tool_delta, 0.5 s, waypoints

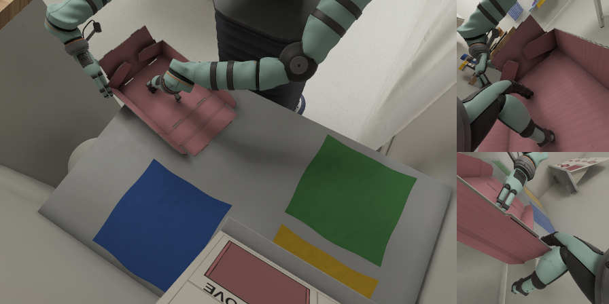R -408 757 524, 9 98 -15, 47 -17 -87, 70, tips 13 -2 104, 17 81 105, 4 81 105. L -220 784 503, -2 100 0, 89 2 -45, 77, tips 14 3 103, 18 -86 105, 5 -86 105. Base. Camera 1598, -3 93 36, 100 3 0

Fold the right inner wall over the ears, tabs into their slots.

R512495499499500500499t500500500i501500500m499501501 L498503508497500499499t501500501m496502501 B501500500
